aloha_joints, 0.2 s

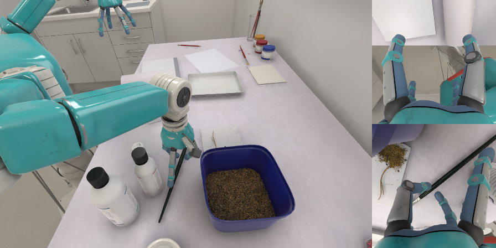R joints 93 129 -103 124 -80 73 68, 264 -547 35, 0 0 -100, -53 85 0, 13, tips 0 -16 120, 93 0 112, 0 10 119, -95 0 109. L joints 128 26 -76 72 -59 99 -14, 417 -36 262, 0 0 -100, 0 -100 0, 126, tips 0 73 123, 73 0 123, 0 -73 123, -73 0 123. Torso joints 288. Camera 88 -803 444, 46 57 -68, 72 -69 -8
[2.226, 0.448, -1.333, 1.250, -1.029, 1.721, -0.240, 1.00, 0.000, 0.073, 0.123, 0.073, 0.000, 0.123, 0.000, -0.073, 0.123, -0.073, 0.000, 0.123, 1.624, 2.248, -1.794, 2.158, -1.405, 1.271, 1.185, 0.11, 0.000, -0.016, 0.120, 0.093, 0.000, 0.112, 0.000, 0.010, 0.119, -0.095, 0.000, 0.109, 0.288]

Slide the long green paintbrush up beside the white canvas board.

[2.226, 0.447, -1.333, 1.248, -1.029, 1.722, -0.241, 1.00, 0.000, 0.073, 0.123, 0.073, 0.000, 0.123, 0.000, -0.073, 0.123, -0.073, 0.000, 0.123, 1.604, 2.243, -1.811, 2.192, -1.457, 1.225, 1.242, 0.07, 0.000, -0.016, 0.120, 0.095, 0.000, 0.110, 0.000, 0.012, 0.119, -0.095, 0.000, 0.109, 0.288]
